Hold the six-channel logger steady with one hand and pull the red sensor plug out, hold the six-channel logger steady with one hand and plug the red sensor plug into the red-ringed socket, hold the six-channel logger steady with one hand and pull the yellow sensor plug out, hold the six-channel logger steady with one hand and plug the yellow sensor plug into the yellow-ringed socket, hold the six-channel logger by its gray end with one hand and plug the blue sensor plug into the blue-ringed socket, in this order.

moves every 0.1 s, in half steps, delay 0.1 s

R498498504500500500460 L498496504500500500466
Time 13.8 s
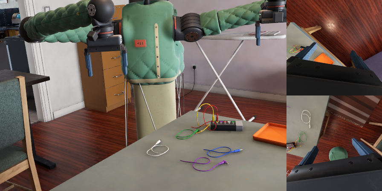C517 R464561525500600500400500508110e376525615 L623553574500600500600500492110e688519680

R507500503500496500460 L490502498502496501500
R524506505500488500460 L481508489505488504500
R551516504500476500460 L464522472513474510500
R579526506500464500460 L445538457520460514500
R600532507500456500462e575518462 L429548443525452518500
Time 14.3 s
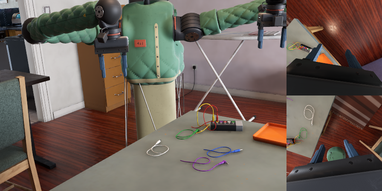C517 R472564525500600500400500495051e379526613 L618557569495600506600505506076e686516676

R610532509500452500500e582516461 L422552440527448522500e445470404
R610530509498452499500e586520463 L424550440527446522500e447480409
R609530511498452499500e589526464 L422548440526444521500e446492408
R609532511500450500500e595528467 L419550438526444521500e446506411
R610534509500450500500e598526469 L419550436526446521500e446516413
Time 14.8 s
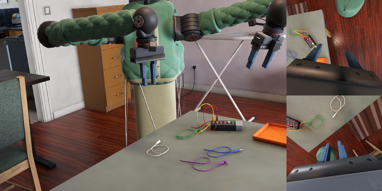C517 R502574527500600500412500452024e398530604 L598572552469592523582514555076e674510655

R609532509499452497500e599526473 L422548435526446521500e449522419
R612534510499452497500e604528476 L419550432527444523500e449530421
R609532509498452499500e607528479 L423550433525446523500e451536429
R612532510498450499500e614528482 L425552434526446521500e452544432
R601528510500454500500e609526489 L439556447522456519500e465566442
